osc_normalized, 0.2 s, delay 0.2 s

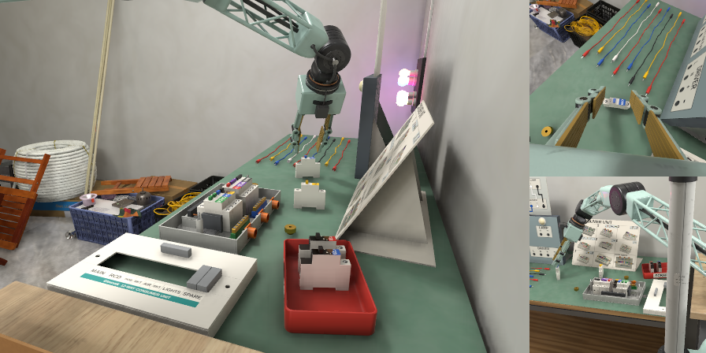R 708 954 961, -24 51 -82, 90 43 0, 63. Base. Camera 937 -92 1202, -32 89 -31, 94 34 0

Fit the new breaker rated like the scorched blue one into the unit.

[0.013, -0.005, -0.062, 0.000, 0.000, 0.000, 0.34, 0.000, 0.000, 0.000]
